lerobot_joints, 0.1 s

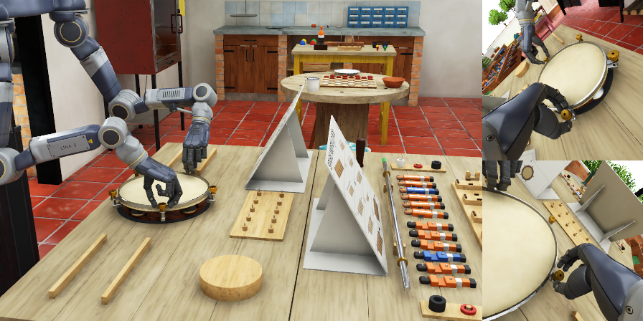R joints 53 15 -65 96 18 -66 -9, 487 -148 71, 0 -1 -100, 93 37 -1, 26, tips 15 26 124, 24 67 126, 6 68 125, -10 39 64, -21 38 58. L joints 24 33 -31 68 53 -93 -84, 489 138 71, 0 0 -100, 3 100 0, 27, tips 15 -26 124, 24 -68 126, 6 -67 125, -10 -39 64, -22 -39 59. Torso joints 708. Base. Camera 963 -1412 654, -19 93 -33, 98 20 -1
{"right_j1.pos": 53.4, "right_j2.pos": 14.7, "right_j3.pos": -64.8, "right_j4.pos": 96.3, "right_j5.pos": 18.4, "right_j6.pos": -65.9, "right_j7.pos": -8.7, "right_grip.pos": 27, "right_thumb_x.pos": 15.2, "right_thumb_y.pos": 26.2, "right_thumb_z.pos": 124.5, "right_index_x.pos": 23.7, "right_index_y.pos": 67.0, "right_index_z.pos": 125.5, "right_middle_x.pos": 5.8, "right_middle_y.pos": 67.8, "right_middle_z.pos": 125.3, "right_ring_x.pos": -9.6, "right_ring_y.pos": 39.3, "right_ring_z.pos": 64.3, "right_little_x.pos": -21.3, "right_little_y.pos": 38.1, "right_little_z.pos": 58.0, "left_j1.pos": 24.2, "left_j2.pos": 32.6, "left_j3.pos": -31.2, "left_j4.pos": 67.9, "left_j5.pos": 53.2, "left_j6.pos": -93.3, "left_j7.pos": -83.9, "left_grip.pos": 28, "left_thumb_x.pos": 15.0, "left_thumb_y.pos": -25.9, "left_thumb_z.pos": 124.4, "left_index_x.pos": 24.2, "left_index_y.pos": -67.9, "left_index_z.pos": 125.8, "left_middle_x.pos": 6.4, "left_middle_y.pos": -67.0, "left_middle_z.pos": 125.2, "left_ring_x.pos": -9.8, "left_ring_y.pos": -39.3, "left_ring_z.pos": 64.4, "left_little_x.pos": -21.5, "left_little_y.pos": -39.4, "left_little_z.pos": 58.9, "t1.pos": 708.3, "forward.pos": 0.0, "left.pos": 0.0, "turn_left.pos": 0.0}

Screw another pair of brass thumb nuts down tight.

{"right_j1.pos": 53.9, "right_j2.pos": 26.1, "right_j3.pos": -66.1, "right_j4.pos": 88.2, "right_j5.pos": 46.2, "right_j6.pos": -68.8, "right_j7.pos": -38.7, "right_grip.pos": 27, "right_thumb_x.pos": 15.1, "right_thumb_y.pos": 26.3, "right_thumb_z.pos": 124.5, "right_index_x.pos": 23.7, "right_index_y.pos": 66.8, "right_index_z.pos": 125.5, "right_middle_x.pos": 5.8, "right_middle_y.pos": 67.8, "right_middle_z.pos": 125.3, "right_ring_x.pos": -9.6, "right_ring_y.pos": 40.3, "right_ring_z.pos": 65.3, "right_little_x.pos": -21.2, "right_little_y.pos": 39.1, "right_little_z.pos": 58.8, "left_j1.pos": 26.3, "left_j2.pos": 21.7, "left_j3.pos": -28.2, "left_j4.pos": 81.8, "left_j5.pos": 42.6, "left_j6.pos": -82.8, "left_j7.pos": -61.0, "left_grip.pos": 28, "left_thumb_x.pos": 14.9, "left_thumb_y.pos": -26.0, "left_thumb_z.pos": 124.5, "left_index_x.pos": 24.2, "left_index_y.pos": -67.8, "left_index_z.pos": 125.8, "left_middle_x.pos": 6.4, "left_middle_y.pos": -66.4, "left_middle_z.pos": 125.3, "left_ring_x.pos": -9.8, "left_ring_y.pos": -39.6, "left_ring_z.pos": 65.4, "left_little_x.pos": -20.8, "left_little_y.pos": -39.5, "left_little_z.pos": 59.2, "t1.pos": 708.1, "forward.pos": -0.1, "left.pos": 0.0, "turn_left.pos": 0.0}
